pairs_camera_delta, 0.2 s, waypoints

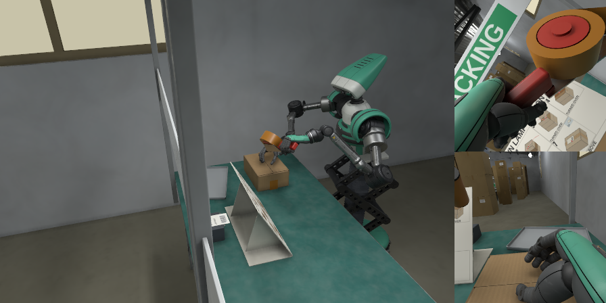R 231 56 1854, -26 89 -36, -95 -30 -4, 34, tips 15 22 124, 21 71 125, 4 71 125, -12 72 122, -29 74 109. L 259 20 1499, -49 86 14, 87 49 1, 0, tips 40 -59 118, 20 -41 106, 6 -30 79, -8 -26 74, -18 -26 78. Base. Camera 1021, -5 -89 -45

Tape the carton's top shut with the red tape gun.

R: position x=+0 y=+3 z=+2 rotation rx=+0.0 ry=+0.2 rz=-0.3 grip=+1 thumb thumb_x=-2 thumb_y=-1 thumb_z=+0 index index_x=+0 index_y=+0 index_z=+0 middle middle_x=+0 middle_y=+0 middle_z=+0 ring ring_x=+0 ring_y=+0 ring_z=+0 little little_x=-3 little_y=-1 little_z=+0 | L: position x=-68 y=-85 z=+45 rotation rx=-16.2 ry=+7.0 rz=+16.1 thumb thumb_x=-2 thumb_y=-9 thumb_z=-4 index index_x=+0 index_y=+3 index_z=-1 middle middle_x=+0 middle_y=+0 middle_z=-1 ring ring_x=-1 ring_y=+0 ring_z=-1 little little_x=+3 little_y=+2 little_z=-6 | base forward=+0 left=+0 turn_left=-0.1
